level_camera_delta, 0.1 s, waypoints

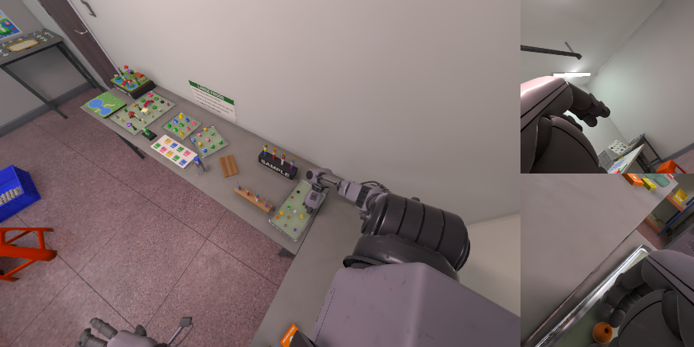R 293 964 330, 1 100 0, -40 0 -91, 26, tips 15 27 124, 22 68 125, 5 67 125, -11 40 66, -27 38 60. L -378 599 -125, -77 61 19, 58 79 -19, 96, tips 15 12 123, 26 -105 124, 5 -106 125, -16 -106 122, -40 -102 103. Base. Camera 983, 0 87 50, 100 0 0

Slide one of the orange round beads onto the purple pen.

R500500500501500501491t500505500i500495500m500495500r500501499l500500500 L500500500500500499500 B500500500
